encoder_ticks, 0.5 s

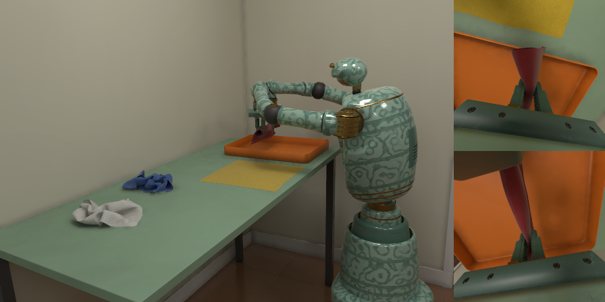R joints 119 17 -93 72 142 -119 5, 598 -93 136, 1 -2 -100, 100 0 1, 9. L joints 109 7 -74 64 137 -136 17, 600 38 136, 1 0 -100, 100 0 1, 19. Torso joints 204. Base. Camera -325 1872 548, 51 -82 -24, -86 -52 -5
3405,2246,994,2866,3660,696,2105,9,3287,2128,1209,2772,3605,504,2246,19,204,0,0,2048

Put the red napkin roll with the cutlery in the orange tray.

3360,2344,1016,2947,3544,751,2057,7,3250,2036,1228,2706,3447,578,2197,16,204,0,0,2048
